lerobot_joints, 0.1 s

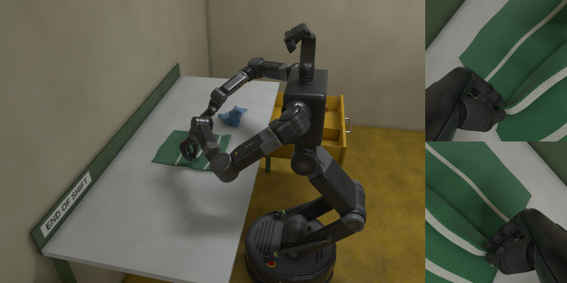R joints 81 37 -96 99 56 -66 64, 503 -129 851, -20 -2 -98, 97 11 -20, 1, tips 16 36 125, 23 52 126, 3 51 126, -12 47 122, -27 49 110. L joints 58 31 -64 96 44 -81 46, 510 111 850, -20 3 -98, -97 17 20, 0, tips 15 -40 125, 22 -54 126, 4 -52 125, -12 -47 122, -28 -49 110. Torso joints 300. Base. Camera -59 1486 1932, 26 -79 -56, -96 -29 -5
{"right_j1.pos": 81.0, "right_j2.pos": 37.3, "right_j3.pos": -95.9, "right_j4.pos": 98.9, "right_j5.pos": 55.8, "right_j6.pos": -66.3, "right_j7.pos": 64.0, "right_grip.pos": 1, "right_thumb_x.pos": 16.0, "right_thumb_y.pos": 36.2, "right_thumb_z.pos": 125.4, "right_index_x.pos": 23.4, "right_index_y.pos": 52.4, "right_index_z.pos": 126.3, "right_middle_x.pos": 3.4, "right_middle_y.pos": 51.4, "right_middle_z.pos": 125.8, "right_ring_x.pos": -12.4, "right_ring_y.pos": 47.5, "right_ring_z.pos": 122.0, "right_little_x.pos": -27.1, "right_little_y.pos": 49.1, "right_little_z.pos": 109.6, "left_j1.pos": 58.3, "left_j2.pos": 31.1, "left_j3.pos": -64.2, "left_j4.pos": 96.0, "left_j5.pos": 43.7, "left_j6.pos": -81.0, "left_j7.pos": 46.4, "left_grip.pos": 0, "left_thumb_x.pos": 15.2, "left_thumb_y.pos": -39.7, "left_thumb_z.pos": 124.7, "left_index_x.pos": 22.2, "left_index_y.pos": -53.6, "left_index_z.pos": 126.3, "left_middle_x.pos": 3.7, "left_middle_y.pos": -52.2, "left_middle_z.pos": 124.9, "left_ring_x.pos": -12.3, "left_ring_y.pos": -47.1, "left_ring_z.pos": 122.0, "left_little_x.pos": -28.0, "left_little_y.pos": -48.8, "left_little_z.pos": 109.7, "t1.pos": 300.1, "forward.pos": 0.0, "left.pos": 0.0, "turn_left.pos": 0.0}

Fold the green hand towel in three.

{"right_j1.pos": 79.5, "right_j2.pos": 37.0, "right_j3.pos": -97.6, "right_j4.pos": 97.8, "right_j5.pos": 51.8, "right_j6.pos": -63.1, "right_j7.pos": 66.3, "right_grip.pos": 0, "right_thumb_x.pos": 17.2, "right_thumb_y.pos": 58.8, "right_thumb_z.pos": 116.8, "right_index_x.pos": 20.2, "right_index_y.pos": 40.6, "right_index_z.pos": 121.3, "right_middle_x.pos": 4.3, "right_middle_y.pos": 47.0, "right_middle_z.pos": 123.1, "right_ring_x.pos": -12.4, "right_ring_y.pos": 48.9, "right_ring_z.pos": 122.0, "right_little_x.pos": -27.6, "right_little_y.pos": 51.1, "right_little_z.pos": 109.5, "left_j1.pos": 56.8, "left_j2.pos": 30.7, "left_j3.pos": -64.9, "left_j4.pos": 94.1, "left_j5.pos": 41.1, "left_j6.pos": -77.1, "left_j7.pos": 45.7, "left_grip.pos": 0, "left_thumb_x.pos": 17.1, "left_thumb_y.pos": -59.3, "left_thumb_z.pos": 116.3, "left_index_x.pos": 20.2, "left_index_y.pos": -42.1, "left_index_z.pos": 121.3, "left_middle_x.pos": 4.5, "left_middle_y.pos": -48.6, "left_middle_z.pos": 122.6, "left_ring_x.pos": -12.8, "left_ring_y.pos": -49.1, "left_ring_z.pos": 122.0, "left_little_x.pos": -28.0, "left_little_y.pos": -50.8, "left_little_z.pos": 109.7, "t1.pos": 299.9, "forward.pos": -0.2, "left.pos": 0.0, "turn_left.pos": 0.0}
